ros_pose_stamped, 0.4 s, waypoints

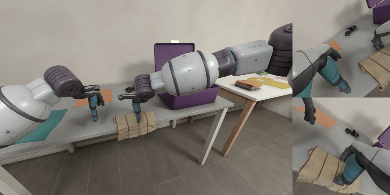R 784 -116 828, 2 0 -100, 100 -9 2, 70, tips 22 12 153, 30 103 155, 6 103 155. L 813 94 881, 6 -8 -99, -99 15 -8, 109, tips 21 7 153, 30 -122 155, 6 -123 155. Base. Head -16 28. Camera 279 -25 1211, 85 -24 -47, -28 -96 0
right_pose: {position: {x: 0.7838, y: -0.1163, z: 0.8284}, orientation: {x: 0.738, y: 0.675, z: 0.008, w: 0.005}}
right_gripper: {position: 0.0702}
right_thumb: {thumb_x: 0.0215, thumb_y: 0.0124, thumb_z: 0.1534}
right_index: {index_x: 0.0298, index_y: 0.1029, index_z: 0.1549}
right_middle: {middle_x: 0.0058, middle_y: 0.1032, middle_z: 0.1546}
left_pose: {position: {x: 0.8132, y: 0.0943, z: 0.8809}, orientation: {x: 0.651, y: -0.758, z: 0.050, w: 0.001}}
left_gripper: {position: 0.1093}
left_thumb: {thumb_x: 0.0213, thumb_y: 0.0071, thumb_z: 0.1535}
left_index: {index_x: 0.0304, index_y: -0.1225, index_z: 0.1549}
left_middle: {middle_x: 0.0057, middle_y: -0.1227, middle_z: 0.1546}
base: {forward: 0.0000, left: 0.0000, turn_left: 0.000}
head: {pan: -0.281, tilt: 0.485}

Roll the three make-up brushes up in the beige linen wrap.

right_pose: {position: {x: 0.7836, y: -0.1162, z: 0.8217}, orientation: {x: 0.738, y: 0.675, z: 0.008, w: 0.005}}
right_gripper: {position: 0.0703}
right_thumb: {thumb_x: 0.0215, thumb_y: 0.0127, thumb_z: 0.1534}
right_index: {index_x: 0.0298, index_y: 0.1031, index_z: 0.1549}
right_middle: {middle_x: 0.0065, middle_y: 0.1033, middle_z: 0.1546}
left_pose: {position: {x: 0.8131, y: 0.0940, z: 0.8807}, orientation: {x: 0.651, y: -0.758, z: 0.050, w: 0.001}}
left_thumb: {thumb_x: 0.0214, thumb_y: 0.0071, thumb_z: 0.1535}
left_index: {index_x: 0.0303, index_y: -0.1224, index_z: 0.1549}
left_middle: {middle_x: 0.0057, middle_y: -0.1225, middle_z: 0.1546}
base: {forward: 0.0001, left: 0.0001, turn_left: 0.000}
